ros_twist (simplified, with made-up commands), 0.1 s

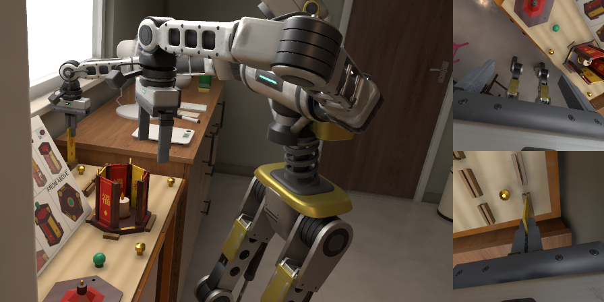R 464 -585 862, 0 0 -100, 85 -52 0, 2. L 417 89 1073, 0 0 -100, 0 -100 0, 110. Base. Camera 681 840 1373, -47 -81 -35, -88 45 12

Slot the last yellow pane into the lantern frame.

right_twist: {linear: {x: -0.023, y: 0.164, z: 0.151}, angular: {x: -0.01, y: -0.01, z: -0.46}}
right_gripper: {position: 0.000}
left_twist: {linear: {x: 0.000, y: 0.000, z: 0.000}, angular: {x: 0.00, y: 0.00, z: 0.00}}
left_gripper: {position: 0.110}
cmd_vel: {linear: {x: 0.000, y: 0.000}, angular: {z: 0.00}}
